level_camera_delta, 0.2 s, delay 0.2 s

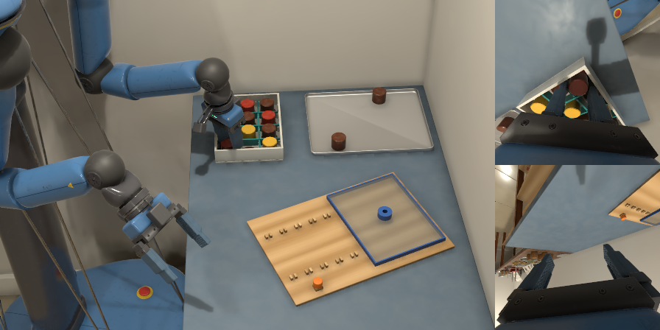R -163 1171 1023, 64 64 -42, 55 0 83, 94. L -96 1315 1526, 12 98 13, -72 0 69, 40. Base. Camera 1358, -3 68 74, 100 4 0

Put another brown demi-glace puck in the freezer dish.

R500500500 L503483502500500500509 B500500500
